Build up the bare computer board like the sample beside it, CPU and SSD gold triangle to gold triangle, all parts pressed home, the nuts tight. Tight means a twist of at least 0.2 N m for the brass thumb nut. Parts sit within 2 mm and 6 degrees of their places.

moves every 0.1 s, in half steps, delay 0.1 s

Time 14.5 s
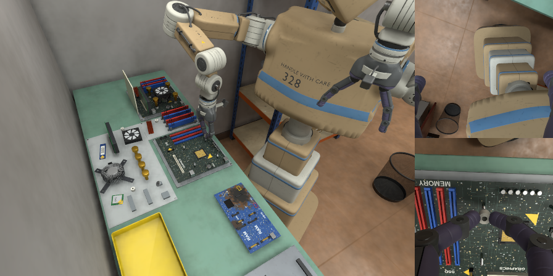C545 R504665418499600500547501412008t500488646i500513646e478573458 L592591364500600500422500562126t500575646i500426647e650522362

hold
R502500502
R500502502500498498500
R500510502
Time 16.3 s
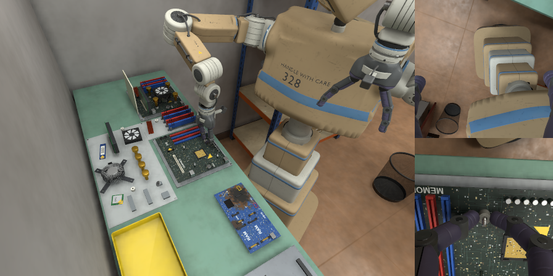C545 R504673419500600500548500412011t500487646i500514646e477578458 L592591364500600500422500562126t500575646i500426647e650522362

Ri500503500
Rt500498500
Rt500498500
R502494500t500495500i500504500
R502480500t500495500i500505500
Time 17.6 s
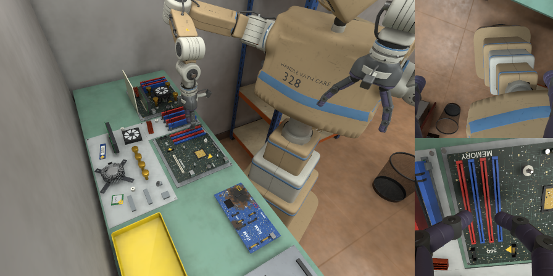C545 R485660430501600499532499405023t500480646i500520647e475570479 L592591364500600500422500562126t500575646i500426647e650522362

R398498561502528502500
R400498562502528502500e503508540
R402502560502528502500e502508524
R420522547500522502500
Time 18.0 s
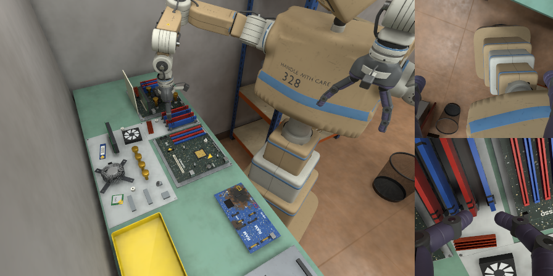C545 R463660443501600500511500401023t500480646i500520647e475574491 L592591364500600500422500562126t500575646i500426647e650522362

R441544537500516502500
R464550523502510504500
R487538509502504504500
R500522502
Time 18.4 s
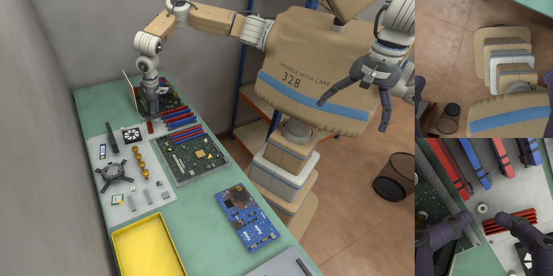C545 R449668451501600500499500400023t500480646i500520647e475578493 L592591364500600500422500562126t500575646i500426647e650522362

hold
hold
hold
hold
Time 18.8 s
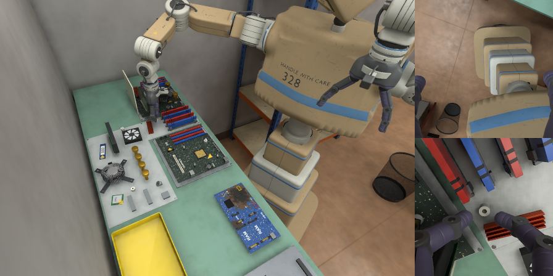C545 R449671451500600500498500400023t500480646i500520647e475579493 L592591364500600500422500562126t500575646i500426647e650522362

R502504498
R504514498500502500500
R504518500
R502516500t500504500i500495500
R502508500
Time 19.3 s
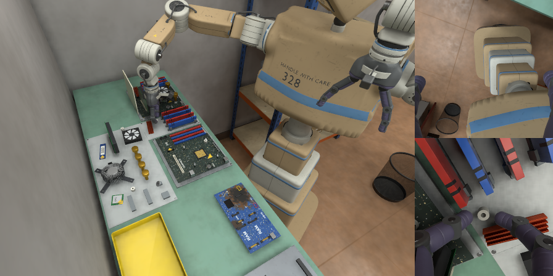C545 R449674451500600500497500400023t500480646i500520647e474580492 L592591364500600500422500562126t500575646i500426647e650522362

Rt500504500i500495500
Rt500504500i500495500
Rt500504500i500495500
Rt500504500i500495500
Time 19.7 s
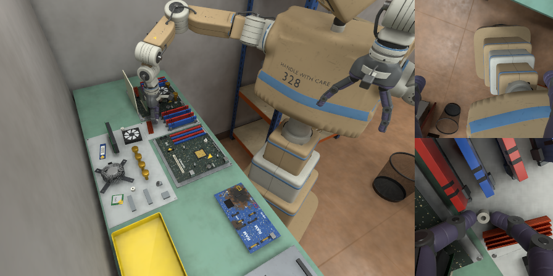C545 R449676451500600500497500400013t500484646i500514647e474581491 L592591364500600500422500562126t500575646i500426647e650522362

Rt500501499i500496498
Rt500504498i500491496
Rt500508497i500487494
Rt500508497i500489495
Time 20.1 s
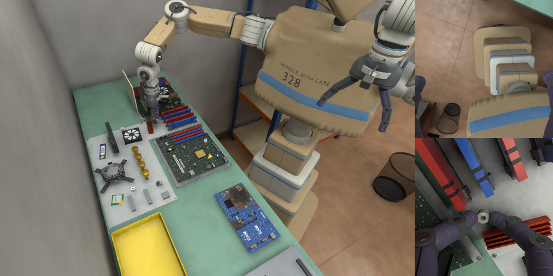C545 R449676451500600500497500400011t500485646i500512646e474581491 L592591364500600500422500562126t500575646i500426647e650522362

Rt500509497i500489496
hold
hold
R504480500i500488495
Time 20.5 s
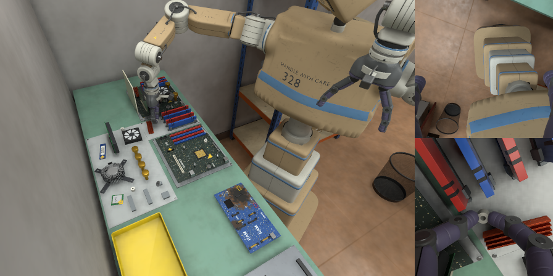C545 R449676451500600500497500400009t500486646i500512646e474581491 L592591364500600500422500562126t500575646i500426647e650522362

R506462499
R521442484500496502500
R543432468500490500500
R567444450500484500500
